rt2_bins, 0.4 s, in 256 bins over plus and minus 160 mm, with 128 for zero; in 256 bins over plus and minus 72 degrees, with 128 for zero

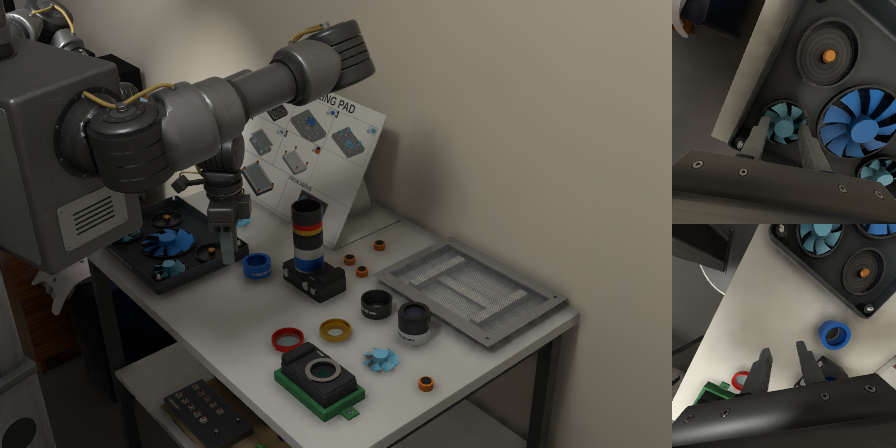R 345 -140 113, 0 0 -100, 82 57 0, 35. L 382 214 34, 1 0 -100, 6 -100 0, 40. Base. Camera -580 -1102 929, 69 53 -50, 60 -80 -3

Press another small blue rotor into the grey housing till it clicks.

0 128 128 128 128 128 128 174 146 115 171 128 128 128 162 128 128 128
